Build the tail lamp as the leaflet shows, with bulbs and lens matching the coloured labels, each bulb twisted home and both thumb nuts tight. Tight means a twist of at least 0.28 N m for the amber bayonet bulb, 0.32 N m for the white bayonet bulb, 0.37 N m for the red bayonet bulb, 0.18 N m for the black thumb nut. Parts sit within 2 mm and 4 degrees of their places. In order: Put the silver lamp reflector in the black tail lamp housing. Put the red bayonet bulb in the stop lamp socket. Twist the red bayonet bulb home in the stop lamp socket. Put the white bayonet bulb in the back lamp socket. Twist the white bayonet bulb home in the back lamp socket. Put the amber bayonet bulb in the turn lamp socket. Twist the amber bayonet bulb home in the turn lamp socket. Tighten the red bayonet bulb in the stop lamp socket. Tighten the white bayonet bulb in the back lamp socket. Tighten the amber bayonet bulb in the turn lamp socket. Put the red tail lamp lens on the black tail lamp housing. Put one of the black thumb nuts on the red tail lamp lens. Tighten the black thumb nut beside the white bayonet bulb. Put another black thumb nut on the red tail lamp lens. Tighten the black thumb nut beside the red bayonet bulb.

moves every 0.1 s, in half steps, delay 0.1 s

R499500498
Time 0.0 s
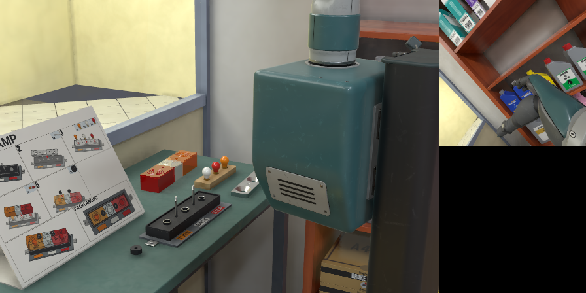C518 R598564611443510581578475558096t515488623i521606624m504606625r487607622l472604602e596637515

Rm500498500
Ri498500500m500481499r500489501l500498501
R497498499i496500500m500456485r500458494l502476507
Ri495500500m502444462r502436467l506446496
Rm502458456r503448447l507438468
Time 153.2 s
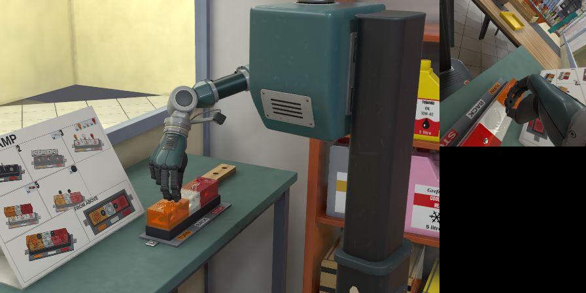C518 R474636588501600500461501408017t514530624i524563625m506561625r490540559l479540553e553566639

R503500494501584502500e569546489
R503500494501584502500t507522492r499501499l500501499e566578470
R503500494501590502500e561600452
R504500495501594502500t510523492r499501499e542594447
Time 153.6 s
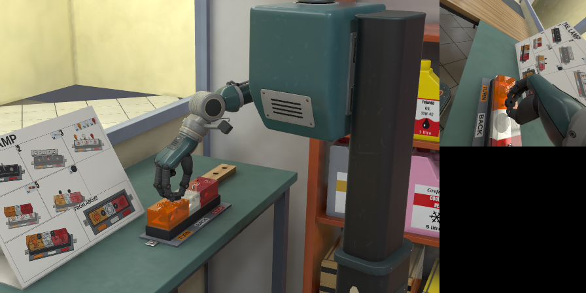C518 R475636588501600500414501449017t511530624i524562625m506562625r490541557l479541552e567575637

R504500498503588501500
R502500499503580501500t511522492m499487494r500501499
R500500500502570499500
R500500500502562499500t513521493m499486494
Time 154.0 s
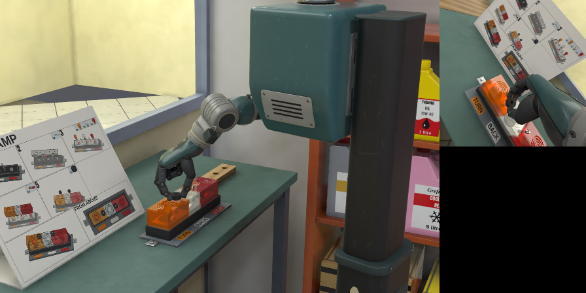C518 R475636588500600500400500510016t510531623i524561625m506564625r490542556l478541551e572591626

R501500497503556501500
R501500497503550501500t513522492
R498500496502546499500
R498500496502544499500t514522492
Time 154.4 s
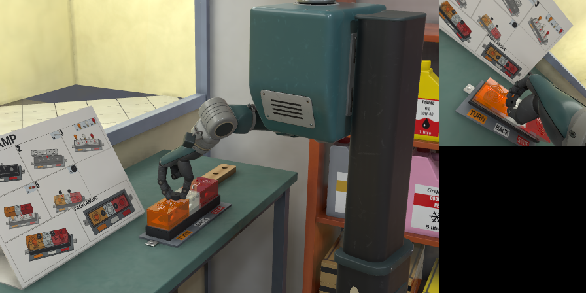C518 R475636588500600500413500549016t510531623i525561625m505564625r490543556l478541551e568600618

R498498496502542499500e469524471
R498498496500540500500t516522492
R498498496500540500500
R498498496502538499500
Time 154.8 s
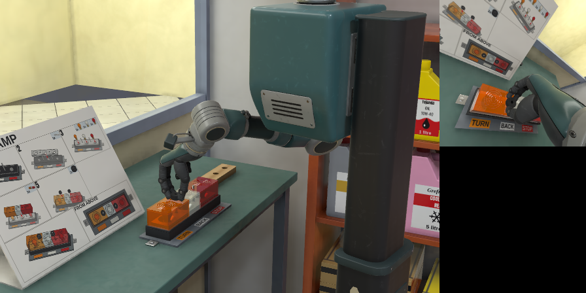C518 R475637588500600500432500573016t516531624i525560625m505564625r490543556l478541551e562606612

R501498497502524499500t501517494m500485494
Rt494512496i498491497m500482492
Rt491508497m501486494
Rt491507498m501486495
